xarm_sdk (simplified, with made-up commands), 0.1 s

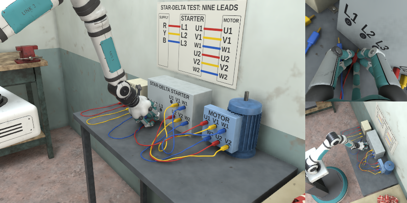R 706 30 24, 69 -4 -72, -28 -93 -21, 22, tips 0 -21 144, 17 -5 143, 11 14 143, -10 16 144, -17 -8 144. Base. Camera -56 -674 493, 69 63 -35, 68 -74 0
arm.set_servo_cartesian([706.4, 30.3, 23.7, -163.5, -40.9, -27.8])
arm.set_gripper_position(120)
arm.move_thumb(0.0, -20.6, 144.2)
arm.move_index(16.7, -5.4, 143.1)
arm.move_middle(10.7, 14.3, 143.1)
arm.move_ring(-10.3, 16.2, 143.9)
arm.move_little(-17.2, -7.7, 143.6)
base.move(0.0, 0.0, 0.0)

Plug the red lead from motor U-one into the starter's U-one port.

arm.set_servo_cartesian([707.6, 29.6, 20.4, -163.6, -41.4, -27.9])
arm.set_gripper_position(0)
arm.move_thumb(0.0, -1.6, 133.2)
arm.move_index(-8.3, 2.6, 126.1)
arm.move_middle(-5.3, -6.7, 126.1)
arm.move_ring(4.7, -6.8, 125.9)
arm.move_little(7.8, 3.3, 125.7)
base.move(0.2, 0.0, 0.0)
